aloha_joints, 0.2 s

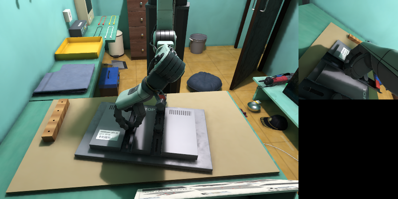R joints -10 31 76 -39 -108 86, 677 -21 104, 0 0 -100, 4 -100 0, 16, tips 14 39 148, 31 72 149, 9 75 150, -13 50 69. Torso joints 684. Base. Camera 1128 142 595, -76 -16 -62, -20 98 -1
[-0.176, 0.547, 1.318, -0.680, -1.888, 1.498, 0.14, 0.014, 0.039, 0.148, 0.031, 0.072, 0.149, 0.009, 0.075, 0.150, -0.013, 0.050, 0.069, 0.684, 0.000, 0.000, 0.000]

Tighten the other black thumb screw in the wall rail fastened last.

[-0.175, 0.533, 1.343, -0.679, -1.875, 1.464, 0.10, 0.014, 0.038, 0.148, 0.031, 0.073, 0.149, 0.010, 0.075, 0.150, -0.013, 0.049, 0.071, 0.684, 0.000, 0.000, 0.000]
